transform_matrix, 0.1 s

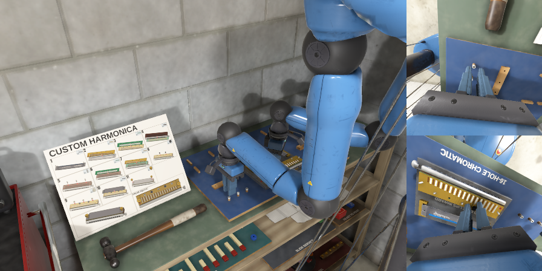R 378 30 65, 0 0 -100, -56 83 0, 15. L 367 254 59, 0 0 -100, 100 0 0, 16. Base. Camera -287 726 757, 74 -43 -51, -53 -85 -5
right matrix: -0.827 -0.563 0.002 0.378 -0.563 0.827 0.002 0.030 -0.003 0.001 -1.000 0.065; gripper: 0.015
left matrix: -0.004 1.000 -0.001 0.367 1.000 0.004 -0.002 0.254 -0.002 -0.001 -1.000 0.059; gripper: 0.016
base: 0.000 0.000 0.000

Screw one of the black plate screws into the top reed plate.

right matrix: -0.489 -0.872 0.001 0.378 -0.872 0.489 0.003 0.030 -0.003 0.001 -1.000 0.066
